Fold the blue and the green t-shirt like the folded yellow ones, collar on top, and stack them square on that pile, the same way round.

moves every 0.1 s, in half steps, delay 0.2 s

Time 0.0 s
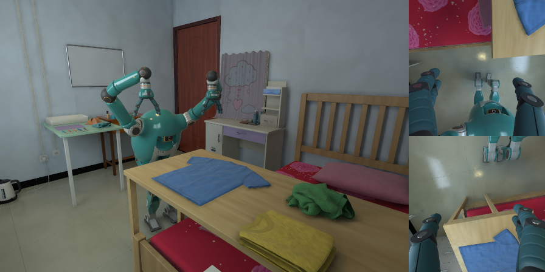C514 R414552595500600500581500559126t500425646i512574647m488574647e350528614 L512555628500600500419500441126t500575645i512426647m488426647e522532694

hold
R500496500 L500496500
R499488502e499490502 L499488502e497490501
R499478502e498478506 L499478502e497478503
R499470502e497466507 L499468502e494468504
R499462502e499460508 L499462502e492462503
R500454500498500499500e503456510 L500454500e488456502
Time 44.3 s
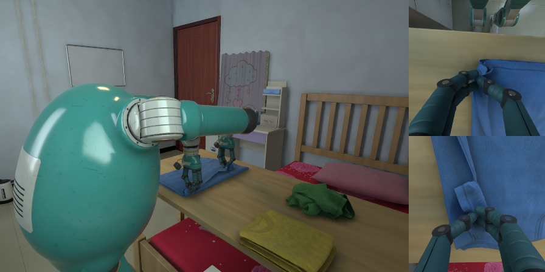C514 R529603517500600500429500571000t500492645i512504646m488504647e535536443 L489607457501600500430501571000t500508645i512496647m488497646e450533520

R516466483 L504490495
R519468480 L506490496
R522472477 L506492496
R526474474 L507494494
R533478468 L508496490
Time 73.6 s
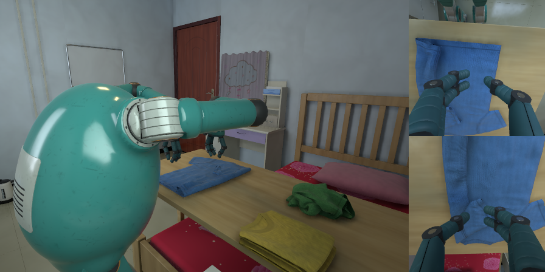C514 R515587507501600501430500571024t500479645i512520647m488520646e541529436 L464589495500600500430500572024t500521646i512480647m488480647e411518547

R479500476 L486496546
R476500473 L486496550
R473500470e507494488 L487498553500498500500
R472500469e507492488 L490498556
R470498468 L492498557
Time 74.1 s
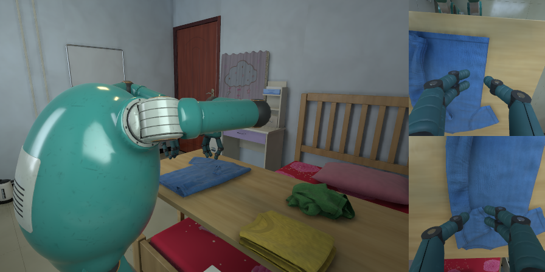C514 R510587501500600501430500571026t500478645i512521647m488521646e543529434 L460588506500600500430500571024t500521646i512480647m488480647e401516549

R469500466497500501500 L495500559
R467500465 L503498562
R462500465 L507498561
R458500466 L513500559
R455502467499500502500 L520502558
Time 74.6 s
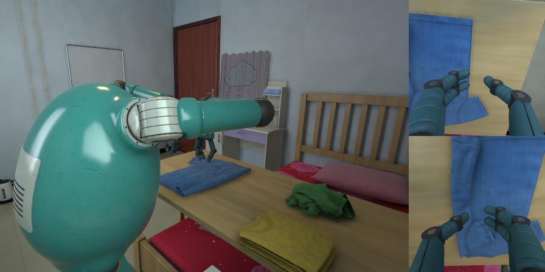C514 R502586492500600500430500571026t500478645i512521647m488521646e544528431 L459588520500600500429500571024t500521646i512480647m488480647e391516550

R445506471 L529506561
R436510478 L536508566e520504499
R428514486 L539510568
R423514492 L542512567
R425516499 L540516560
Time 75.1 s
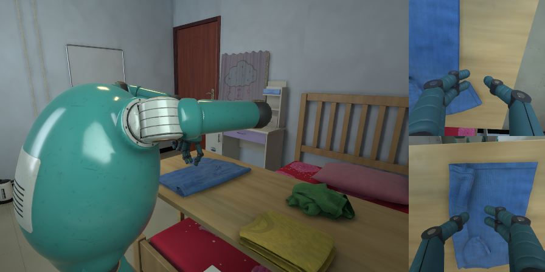C514 R486588483500600500430500571026t500478645i512521647m488521646e543529433 L466589539500600499429500571024t500521646i512480647m488480647e392517550

R432518507e462508549 L539516553
R441520513e463508543 L534516544
R446520517 L531516536
R450518521 L528516531503500499500
R453522524 L525522528
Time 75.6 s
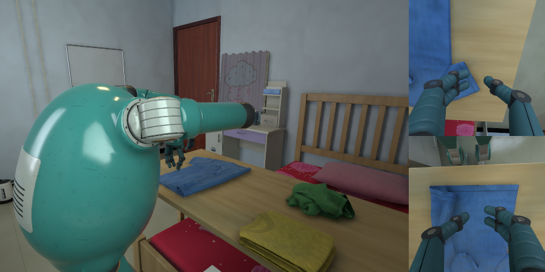C514 R468593485500600499430500571026t500478645i512521647m488521646e533533446 L477593554500600499429500571024t500521646i512480647m488480647e402522550

R455522525 L524522525
R454520527 L521522522
R458520528 L518522518
R463522528 L515522517
R467520528 L514520514
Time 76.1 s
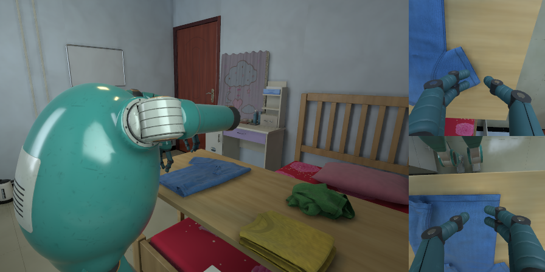C514 R455599491500600499430500571026t500478645i512521647m488521646e522537455 L483599561500600500429500571024t500521646i512480647m488480647e410527548

R472516527 L511518511
R482510517 L507510505
hold
hold
hold
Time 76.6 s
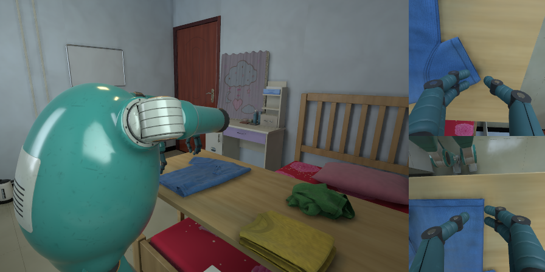C514 R448603497500600499430500571026t500478645i512521647m488521646e513540461 L486603564500600500429500571024t500521646i512480647m488480647e414530546

R502506501 L502506501
R502510501 L504512500
R502514501 L505518498
R501516503 L504520500
R501518503 L506520500
